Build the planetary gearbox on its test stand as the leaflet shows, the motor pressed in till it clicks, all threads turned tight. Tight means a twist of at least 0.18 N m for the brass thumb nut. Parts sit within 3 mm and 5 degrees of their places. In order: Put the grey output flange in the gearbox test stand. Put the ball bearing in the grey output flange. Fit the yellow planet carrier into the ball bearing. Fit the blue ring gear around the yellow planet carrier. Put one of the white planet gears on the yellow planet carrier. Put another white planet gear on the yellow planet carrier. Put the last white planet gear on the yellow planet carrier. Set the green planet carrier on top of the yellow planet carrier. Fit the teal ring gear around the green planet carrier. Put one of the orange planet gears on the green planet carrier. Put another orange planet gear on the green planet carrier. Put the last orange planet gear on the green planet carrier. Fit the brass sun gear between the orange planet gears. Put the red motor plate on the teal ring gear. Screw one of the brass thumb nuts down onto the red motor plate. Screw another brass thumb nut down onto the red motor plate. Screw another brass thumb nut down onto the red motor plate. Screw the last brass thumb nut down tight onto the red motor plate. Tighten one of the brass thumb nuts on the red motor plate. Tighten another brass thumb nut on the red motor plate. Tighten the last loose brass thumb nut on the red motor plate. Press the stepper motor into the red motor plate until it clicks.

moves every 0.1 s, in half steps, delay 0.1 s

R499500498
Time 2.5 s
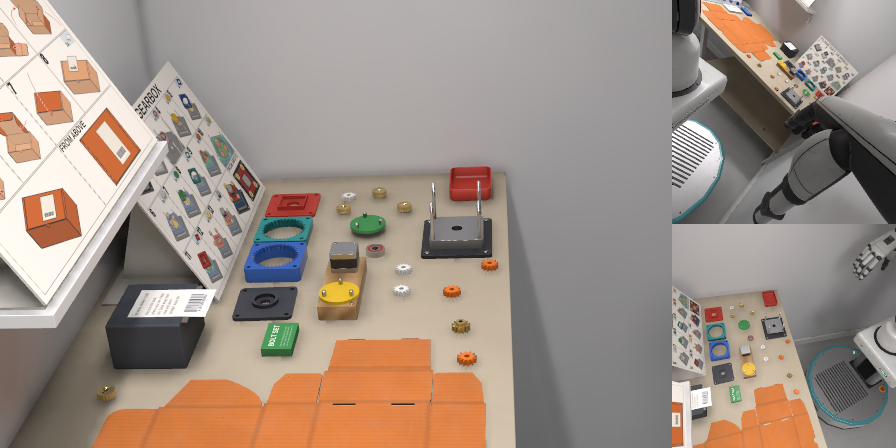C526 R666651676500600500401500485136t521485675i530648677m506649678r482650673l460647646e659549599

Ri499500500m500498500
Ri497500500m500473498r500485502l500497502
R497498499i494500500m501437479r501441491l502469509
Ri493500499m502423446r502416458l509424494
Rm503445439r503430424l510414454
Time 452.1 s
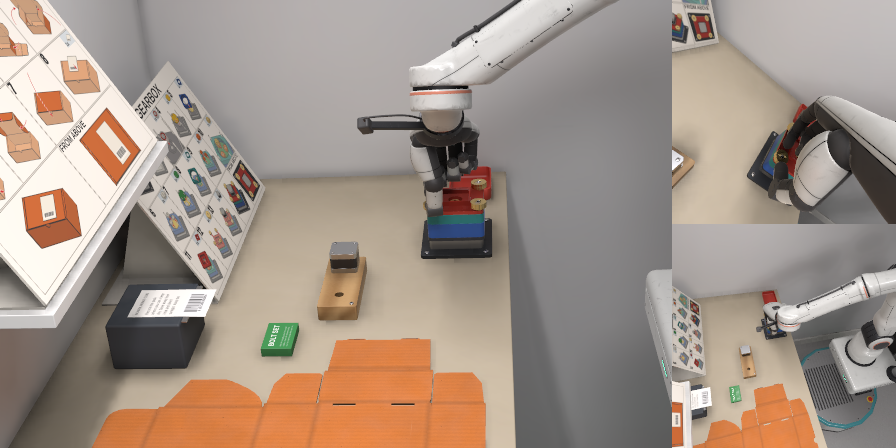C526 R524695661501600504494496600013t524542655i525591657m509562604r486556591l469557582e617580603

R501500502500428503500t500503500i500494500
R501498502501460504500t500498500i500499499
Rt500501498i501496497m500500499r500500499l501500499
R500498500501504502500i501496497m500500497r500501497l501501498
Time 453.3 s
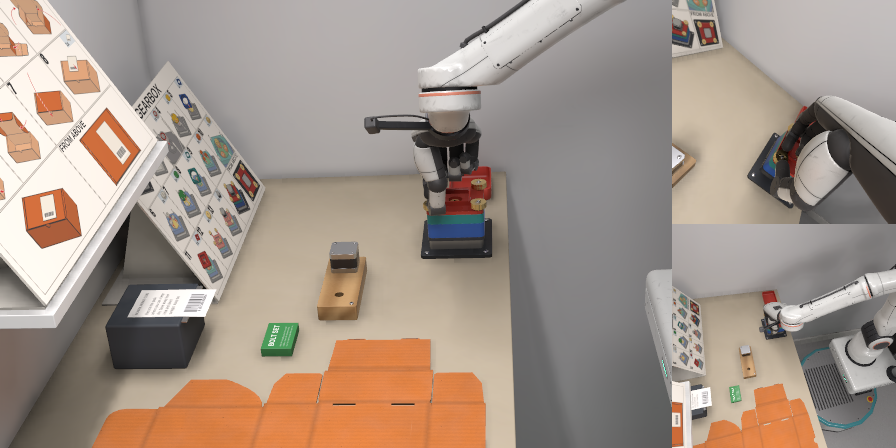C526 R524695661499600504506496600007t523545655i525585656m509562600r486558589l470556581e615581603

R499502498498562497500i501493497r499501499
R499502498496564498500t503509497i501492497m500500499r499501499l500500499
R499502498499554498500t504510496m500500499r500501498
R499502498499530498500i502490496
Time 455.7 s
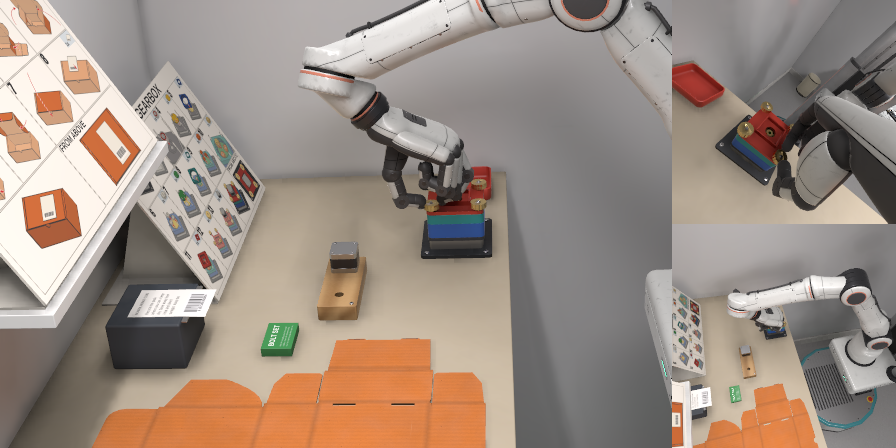C526 R524695659505600500600495498006t520547655i525584657m509564592r486560582l469559574e579599619

Rt511523489i504479489m500500498r500501499l501500499
hold
Rt505515493i499486493r500500499l500500499
R501502512498498501500t498503499i493497498m500500501r499499500l500500501
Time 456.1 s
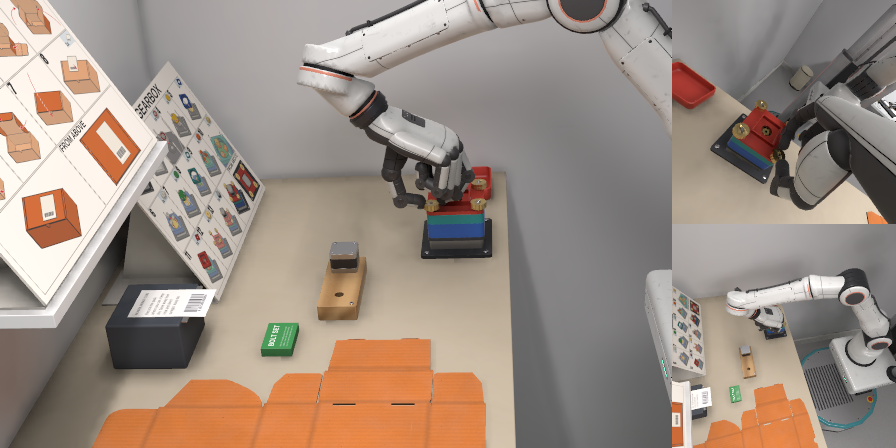C526 R524695658504600500600496494006t524546655i535584657m509564590r486561580l469559573e579599620

R502498509498484501500t497499500i493501500
R501490502498454501500t501498500i499501500l500500501
R500476500500424500500t500499500i499500500
R502458499500402500500t500499500i499501500
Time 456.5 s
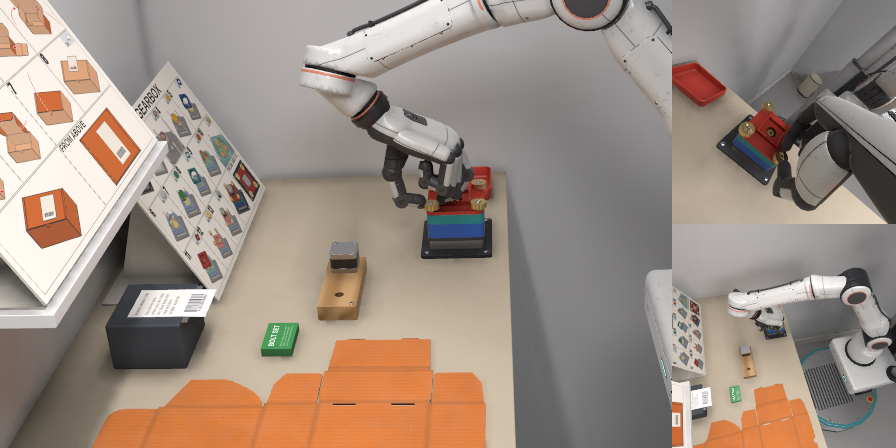C526 R524695660504600500599496510007t520546655i527585658m509564591r485560581l468559574e581598618

R503452498502392499500t502497500i499504499m500499506r501498503l501500502
R503454498503392500500t503491500i499510499m500498510r501496505l502496505
R500462497503404500500t503498500i499503499m500498510r500498508l502497505
R500474497500430500500t502495500i499506500m500500508r500500506l500499503
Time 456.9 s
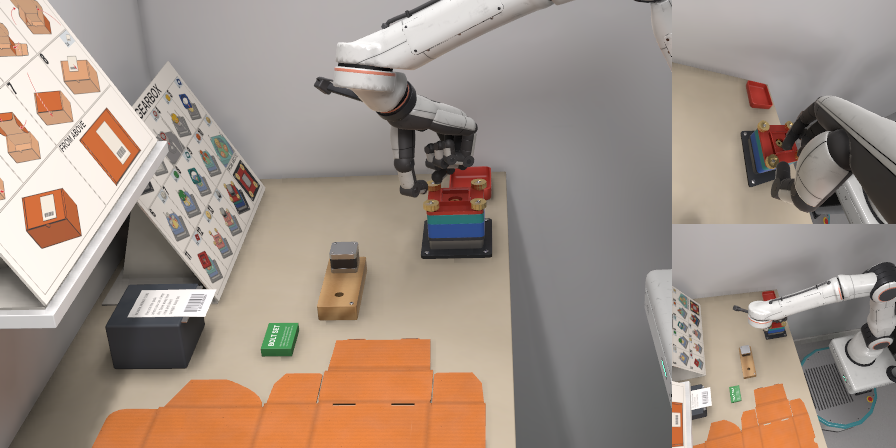C526 R524686660503600503564496577012t522542655i525590657m509562596r486558584l469558576e599586607

R500484497500456500500t500492501i498508500r500500504l501500502
R502492499501480502500t500491500i499510500m500501503r500500503l501500502
Ri499506500r500500503l501500502
Rr500500503l500500502
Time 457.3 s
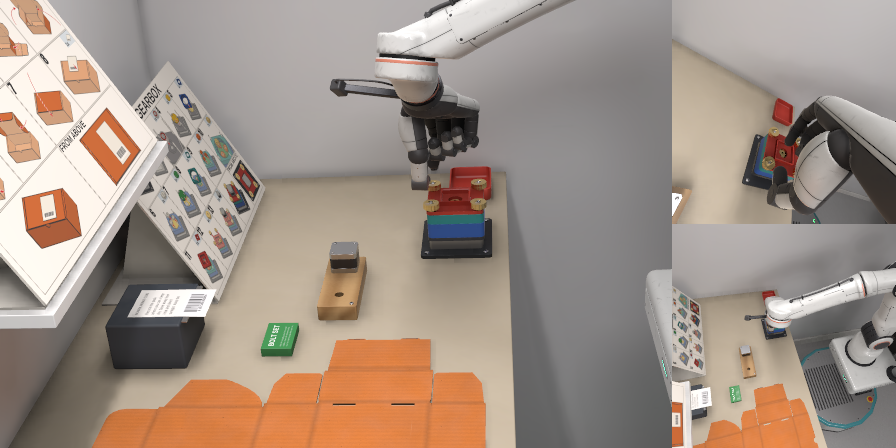C526 R524682659502600504532496595026t523533655i524599657m509562604r486557590l470556580e611582603

Rr500500503l500500503
hold
Rl501500502
R501500502
R502500503
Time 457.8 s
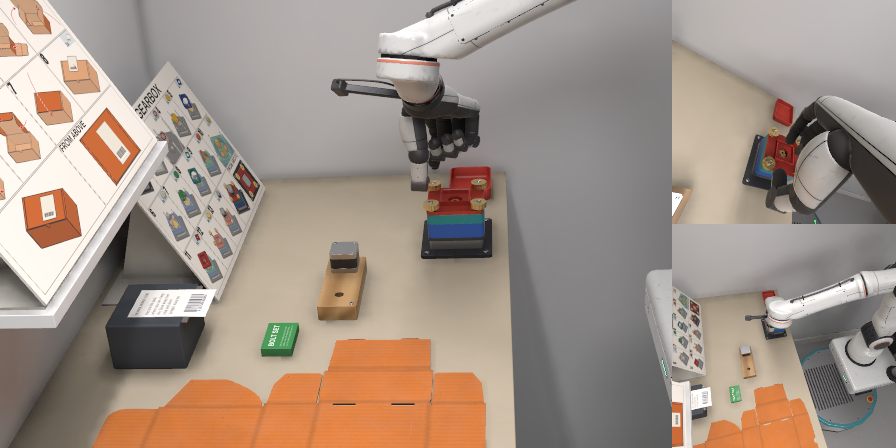C526 R524682659502600504532496595029t523531655i523601657m509562605r486557594l470556584e611582603

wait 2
R502498499
hold
Rt500499503i500504505m499499504
Rt501489514i501516516m498502524
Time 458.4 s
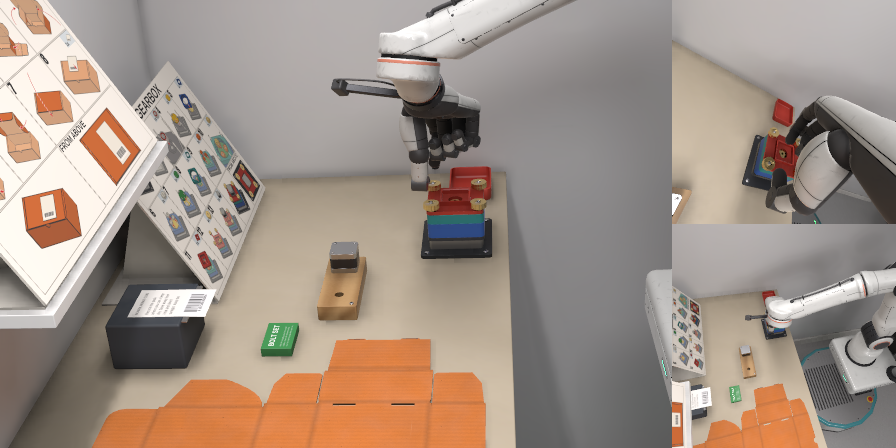C526 R524683660502600504532496595029t523531655i523601657m509562605r486557594l470556584e611582603

Rt503474521i502534520m498529556
Rt500461516i508535514m500562563
Rt499467506i508524504m501575545
Rt497481500i505509501m502554516
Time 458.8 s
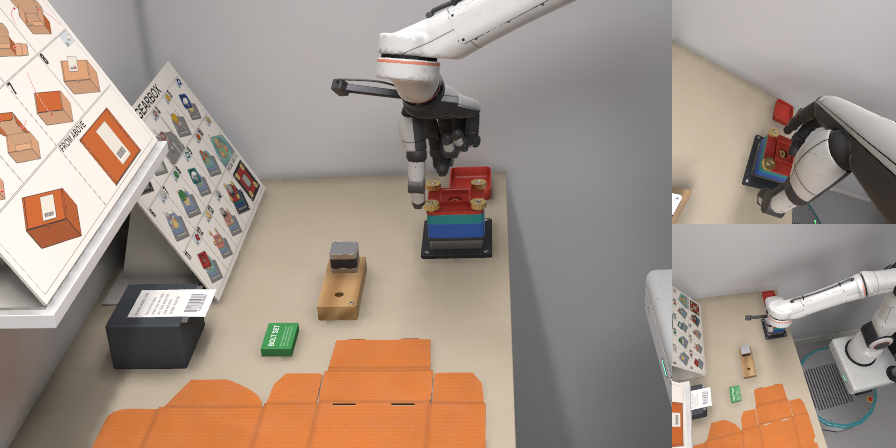C526 R524683660502600504532496595103t524498677i528640678m507604671r486557594l470556584e611582603

Ri504505499m501528501
Rt498497499i502504499m501513499
hold
Rt499502500i501500500m500499500
